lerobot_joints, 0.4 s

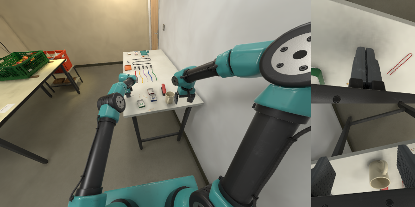R joints -9 19 116 -25 52 26, 527 -270 216, 0 0 -100, 0 100 0, 94. L joints -10 75 37 -21 74 -63, 849 136 36, 0 1 -100, 99 17 0, 1. Camera 51 -12 685, 71 -10 -70, -15 -99 0
{"right_j1.pos": -9.2, "right_j2.pos": 18.6, "right_j3.pos": 115.7, "right_j4.pos": -25.5, "right_j5.pos": 52.0, "right_j6.pos": 26.1, "right_grip.pos": 100, "left_j1.pos": -10.2, "left_j2.pos": 75.0, "left_j3.pos": 36.5, "left_j4.pos": -21.0, "left_j5.pos": 73.6, "left_j6.pos": -63.1, "left_grip.pos": 1}

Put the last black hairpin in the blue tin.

{"right_j1.pos": -9.2, "right_j2.pos": 18.6, "right_j3.pos": 115.7, "right_j4.pos": -25.5, "right_j5.pos": 52.0, "right_j6.pos": 26.1, "right_grip.pos": 100, "left_j1.pos": -13.6, "left_j2.pos": 73.6, "left_j3.pos": 38.5, "left_j4.pos": -20.5, "left_j5.pos": 74.3, "left_j6.pos": -43.7, "left_grip.pos": 0}
